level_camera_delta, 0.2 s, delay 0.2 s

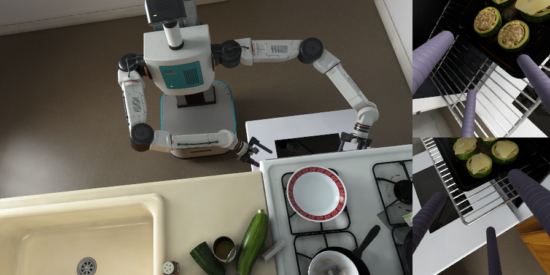R 120 1538 562, 76 57 -31, 6 -54 -84, 102. L 529 1536 550, -27 62 -74, -77 32 55, 104. Camera 2134, -10 90 42, 99 11 0

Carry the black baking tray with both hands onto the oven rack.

R466476508501500500514 L508475521500500500512
